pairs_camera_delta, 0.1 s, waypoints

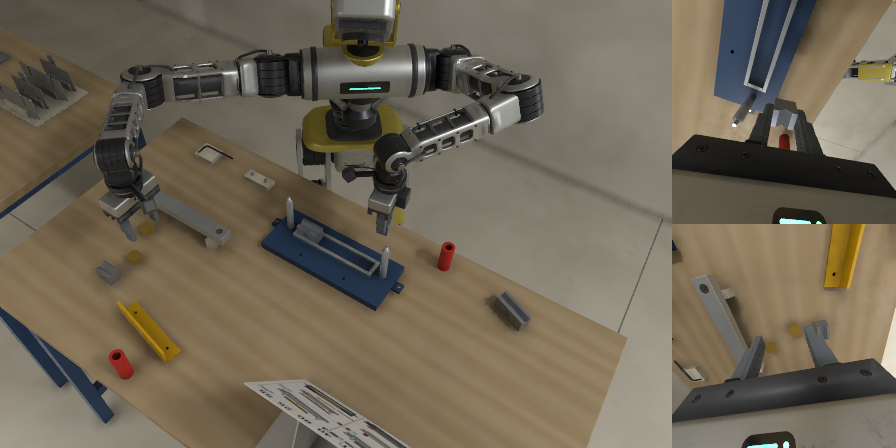R -413 3 1241, -1 63 78, -55 65 -53, 56. L 107 -6 1292, -1 64 77, 41 -70 58, 30. Base. Camera 1119, 1 -64 -77

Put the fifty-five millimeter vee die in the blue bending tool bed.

R: position x=-70 y=+34 z=+10 rotation rx=-0.8 ry=-0.4 rz=+0.1 | L: position x=-80 y=-8 z=+6 rotation rx=-0.6 ry=+3.2 rz=+3.9 grip=-10 | base forward=+0 left=+0 turn_left=+0.0
